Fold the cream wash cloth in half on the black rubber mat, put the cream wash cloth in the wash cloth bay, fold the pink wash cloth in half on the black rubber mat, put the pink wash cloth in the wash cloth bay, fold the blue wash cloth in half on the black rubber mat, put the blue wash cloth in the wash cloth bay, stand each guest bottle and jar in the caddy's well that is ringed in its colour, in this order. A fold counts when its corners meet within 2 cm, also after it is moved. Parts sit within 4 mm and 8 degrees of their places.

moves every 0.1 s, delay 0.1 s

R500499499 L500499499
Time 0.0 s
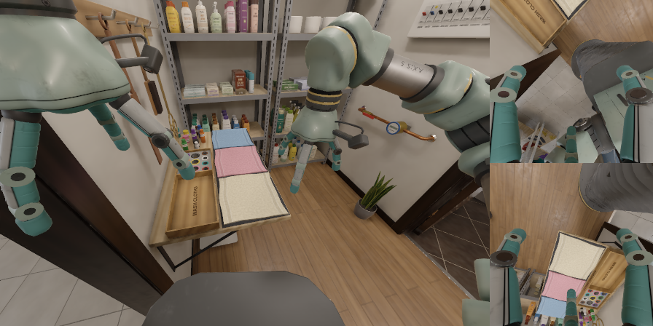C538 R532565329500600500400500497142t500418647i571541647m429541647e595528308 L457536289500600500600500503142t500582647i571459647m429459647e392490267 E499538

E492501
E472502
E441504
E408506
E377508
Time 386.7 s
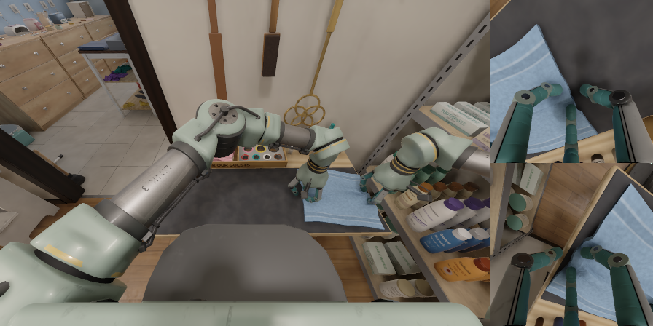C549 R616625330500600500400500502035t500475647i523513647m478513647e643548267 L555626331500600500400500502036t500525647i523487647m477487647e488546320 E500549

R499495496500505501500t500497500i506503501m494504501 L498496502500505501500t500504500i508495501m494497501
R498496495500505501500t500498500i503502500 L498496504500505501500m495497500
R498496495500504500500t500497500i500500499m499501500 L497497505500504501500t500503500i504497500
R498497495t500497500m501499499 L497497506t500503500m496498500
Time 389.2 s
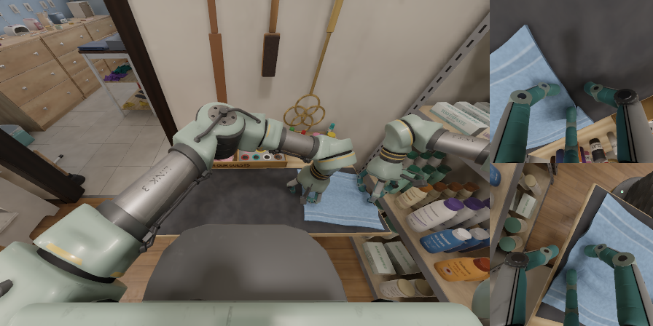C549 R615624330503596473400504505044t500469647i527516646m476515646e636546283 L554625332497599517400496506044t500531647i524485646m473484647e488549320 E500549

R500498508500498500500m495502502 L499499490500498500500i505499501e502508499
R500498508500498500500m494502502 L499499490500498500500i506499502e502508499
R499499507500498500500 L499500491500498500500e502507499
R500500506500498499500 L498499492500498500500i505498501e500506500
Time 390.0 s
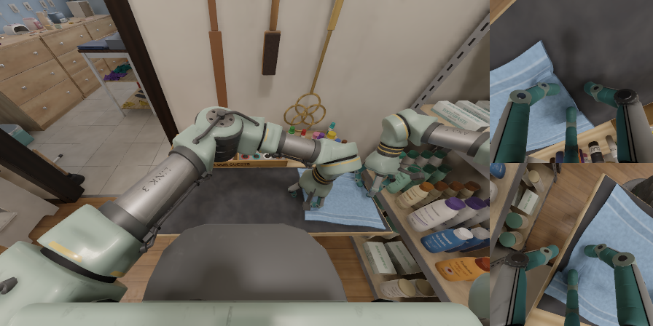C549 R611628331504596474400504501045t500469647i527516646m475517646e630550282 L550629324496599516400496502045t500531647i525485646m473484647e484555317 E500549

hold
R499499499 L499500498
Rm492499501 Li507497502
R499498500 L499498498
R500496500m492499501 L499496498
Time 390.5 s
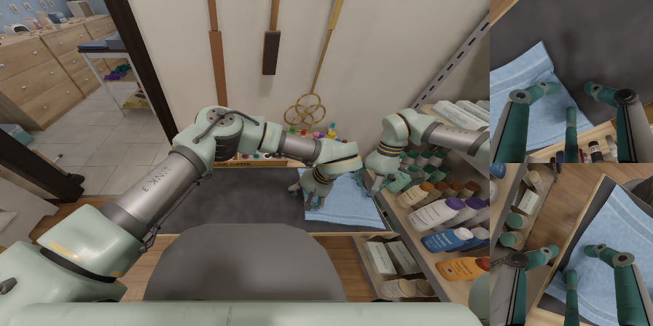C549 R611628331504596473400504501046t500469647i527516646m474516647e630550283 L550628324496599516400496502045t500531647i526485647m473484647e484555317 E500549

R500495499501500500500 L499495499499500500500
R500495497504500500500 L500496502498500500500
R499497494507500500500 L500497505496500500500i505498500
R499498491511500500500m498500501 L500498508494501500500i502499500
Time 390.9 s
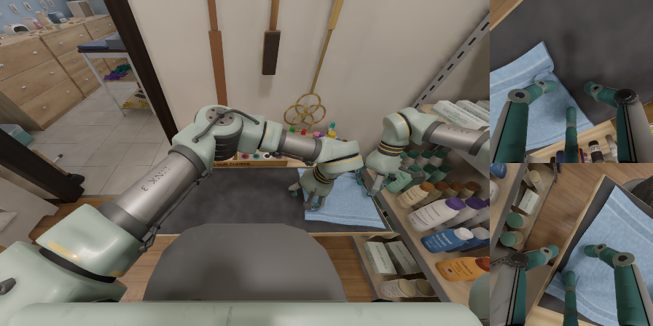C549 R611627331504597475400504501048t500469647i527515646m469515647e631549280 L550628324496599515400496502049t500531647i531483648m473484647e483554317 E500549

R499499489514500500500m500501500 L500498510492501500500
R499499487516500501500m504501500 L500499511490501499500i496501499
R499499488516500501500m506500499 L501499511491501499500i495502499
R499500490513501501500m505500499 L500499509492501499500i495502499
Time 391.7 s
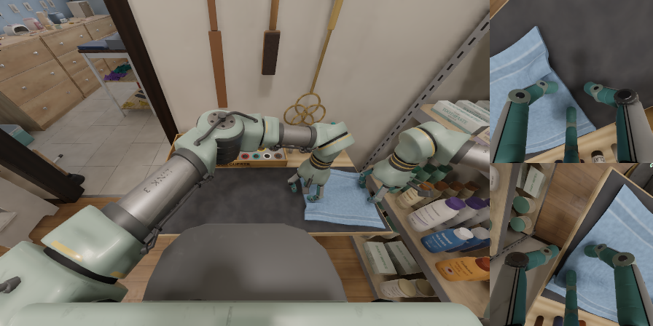C549 R611628327504600500400504503046t500469647i527516646m473516647e638552265 L551628330496600500400496504046t500531647i528484647m473484647e485558316 E500549

R499503499500500498500 L499503499e505523495
R499504499 L499503499e503519496
L499503499e503514496
Li499500500
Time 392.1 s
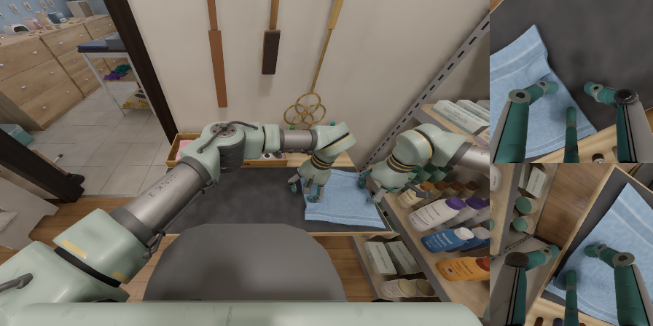C549 R611629327506600500400506502046t500469647i527515646m473516646e637552266 L551629329494600500400494504046t500531647i528485647m473484647e485564315 E500549

R499501499t500502500i498499500m502499500 Lt500498499i497501499m503502499
Rt500508497i491495497m510494496 Lt500493498i491505497m510506497e503510497
R498501499t500501500i499500500m502499500 Lt500498499i497501499m503502499
Rt500510497i487494496m513493496 Lt500491497i486507495m514508495e503505498
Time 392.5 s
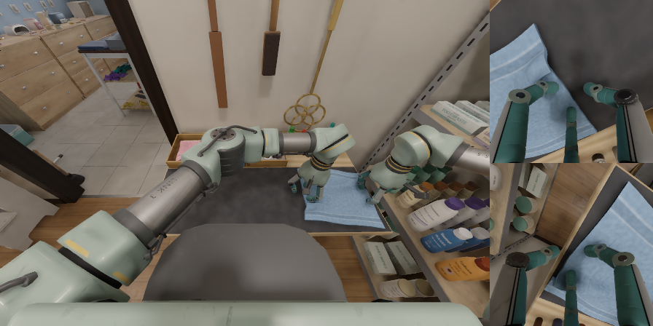C549 R615625330506600500400506502038t500473645i525513645m476513645e642547270 L555625333494600500400494504039t500527645i524487646m476486646e490562318 E500549

R498500499t500500502i500500502m500501502 L498500499500499501500t500500501i500500501m499499501
R498500499t500501501i498500502m501500502 Lt500497499i494503498m506503498
R498499499t500500502i499500502m500501502 L499499499t500490497i488507495m513507494
R497500499t500507498i493497498m507497498 Lt500500501i502499502m497499502
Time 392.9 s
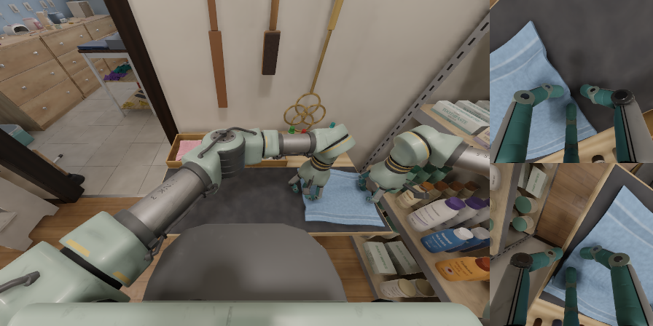C549 R610630327506600500400506503031t500475646i521511646m480511645e637552266 L551630330494600500400494504029t500524645i519489644m481489644e486566314 E500549

R497500499t500503500i499500501m501500501 Lt500497500i495503499m505503499
R497500499t500506498i493497498m507497498 L499499499500499499500t500504504i505497505m494497505
Rt500511495i484492493m514493493 Lt500499502i501499503m499499503
R497500499t500500501i498501501m499502501 Lt500499502
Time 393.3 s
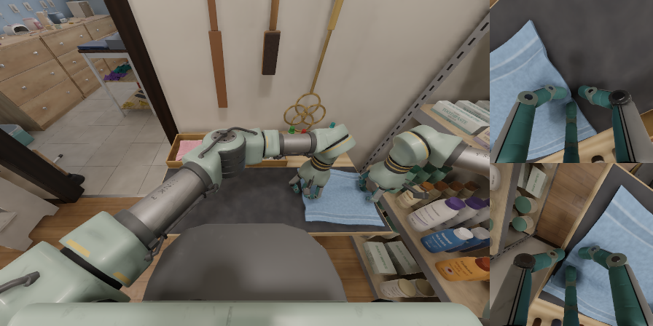C549 R610630327506600500400506503022t500481645i519509645m484508645e637552267 L551630330494600500400494503021t500521646i515491645m485491645e486566315 E500549

Rt500508497i489495495m510495495 Lt500496501i500500502m500500502
R497499499t500516492i481490487m519489487 L500500499t500492497i493504497m507504497
Rt500525485i473485478m528484478 Lt500496500i499500501m501501501
Ri475486480m526485479 L499501499500499500500t500493497i492504497m508504497
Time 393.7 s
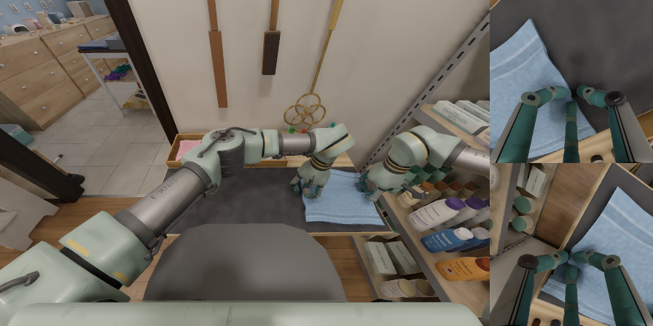C549 R609630327506600500400506503006t500488643i509504642m491505642e637552267 L551630330494600500400494503014t500516646i513493645m487493645e486567315 E500549

R497498499 Lt500488495i485508492m514508492e503498499
Rt500521487i476491483m525484480 Lt500497501i498501502m502501502
R496498499 Lt500502501i500499501m499499501
Lt500491496i486508492m513506493
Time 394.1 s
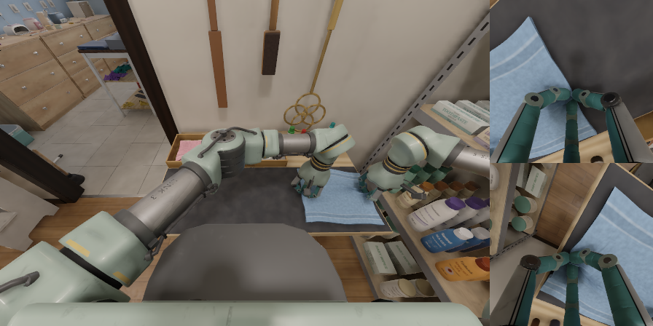C549 R609630327506600500400506502003t500490643i508500640m493506642e637552267 L551630330494600500400494502005t500511645i510495645m491496645e485566315 E500549

R498499500t500521486i475491482m525483479 Lt500478487i473515479m526514480
L499500500t500477486i472516477m527515478
Lt500480487i474515479m525513480
Lt500482489i476514482m523511483
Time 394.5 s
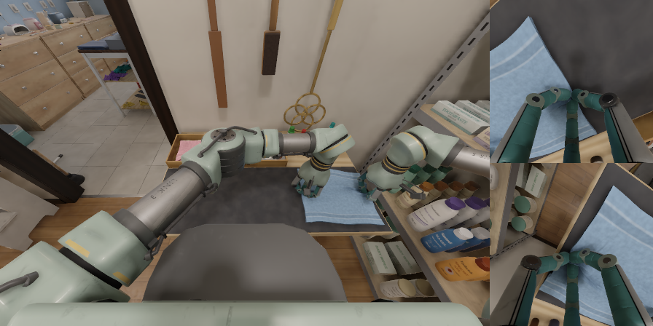C549 R608630327506600500400507503003t500490643i508500641m493506642e637552267 L551630330494600500400494502002t500509645i509495645m493498644e486566315 E500549

Lt500483490i477514483m521511484
Lt500484490i478513484m520510485
Lt500485491i479513485m520510486
Li479512485m519509486
Li480512486m519509487
hold
Lt500486491
hold
Lt500486492m518509488
Lt500483490i476514483m522511484
Lt500477485i470517475m528514476
Lt500476484i470518474m529514475
Li470518473
hold
R499497500 L498497499
R498494499 L498494499
R497490500 L497490499
R496487499501500501500 L497487499500500499500m529515475
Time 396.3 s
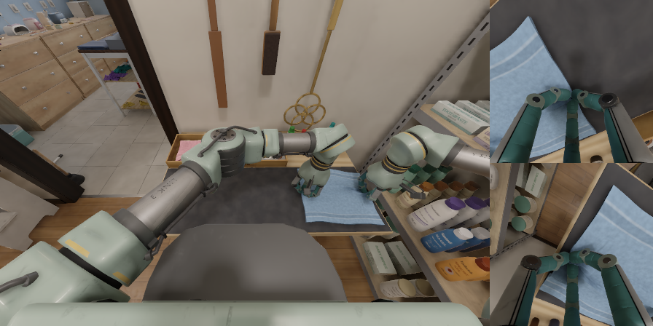C549 R608629327506600500400506503003t500490643i508500641m493506642e637552267 L551629330494600500400494502001t500509645i508495645m493498644e485565315 E500549

R496484499501500502500 L496484498501500497500
R496482499501500504500 L495482498501501496500
R495480499501500505500 L494481498502501495500
R495479499501500505500 L493480498501501496500
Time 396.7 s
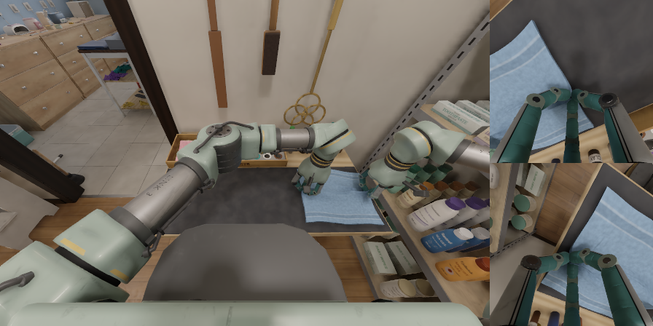C549 R607625327504600501400504503003t500490643i508500641m493506642e637551266 L550625330497600501400497502001t500509645i508495645m493498644e482563317 E500549

R494479499 L493480498
R493479500 L493479498
R493479500t500522486 L493479498
R493479500500499500500 L492479498
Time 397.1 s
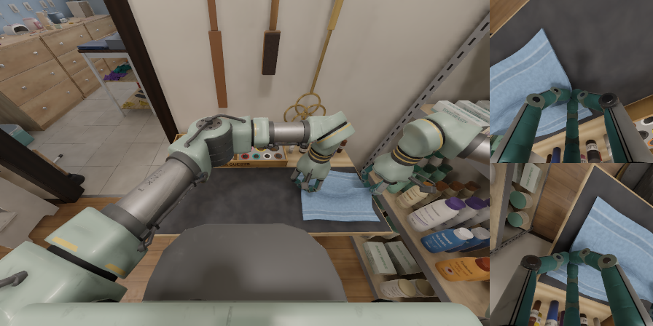C549 R605619327500600501400500503003t500490643i508500641m493506642e638550265 L548619329500600501400500503001t500509645i508495645m493498644e478559319 E500549

R493480500 L492481498
R493480500m526483478 L493481498499499500500
R493482500499499500500i474490481 L494483498
R494484500 L494484498
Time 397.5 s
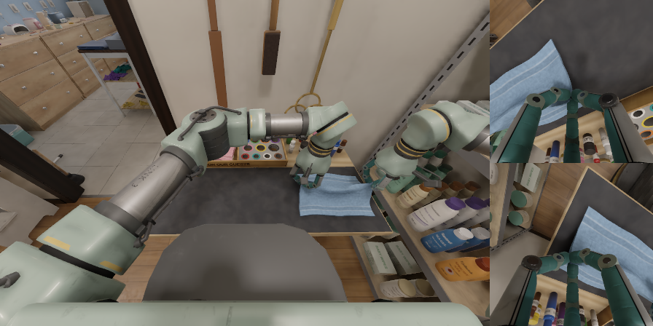C549 R604613327500600501400500502003t500490644i509500641m493507642e638548265 L546613329500600501400500502001t500509645i508495645m493498644e476556320 E500549

R494486500499499500500t500522485 L494486498499499500500
R495489499i474490480m526482477 L495489499
R496492499 L496492499
hold
